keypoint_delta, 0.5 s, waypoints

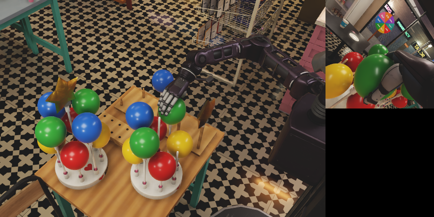R 71 855 781, -26 93 -27, -50 -37 -78, 81, tips 13 -13 101, 18 95 101, 4 94 104, -10 88 102, -24 87 86. Base. Camera 1204, 3 74 67, 100 -4 0

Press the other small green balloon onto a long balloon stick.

R501509501501500500501500500t498507501i499490503m501493501r501497501 B500500500
